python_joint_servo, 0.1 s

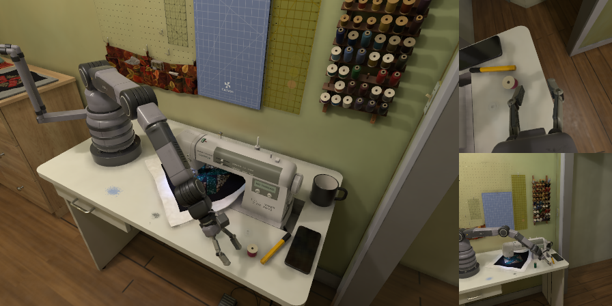R joints -23 81 49 43 17 -56, 640 317 57, 47 42 -78, 65 -76 -1, 45. Camera 1042 178 690, -77 24 -58, 29 96 2
arm.servo_j([-0.406, 1.408, 0.863, 0.759, 0.288, -0.974])
arm.gripper.move(0.045)

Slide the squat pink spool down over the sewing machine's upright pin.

arm.servo_j([-0.445, 1.385, 0.910, 0.438, 0.188, -0.530])
